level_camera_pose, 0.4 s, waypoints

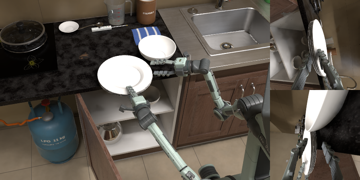R 111 1009 1134, -90 31 30, 30 95 -9, 54. L -19 1019 977, -32 25 91, -4 -97 25, 20. Camera 1952, 0 72 70, 100 -1 0
R528752533410531530530595491054 L495755494468525591496403525020

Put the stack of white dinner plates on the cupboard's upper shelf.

R524752533415525546524597492054 L495754494468524592497403525000
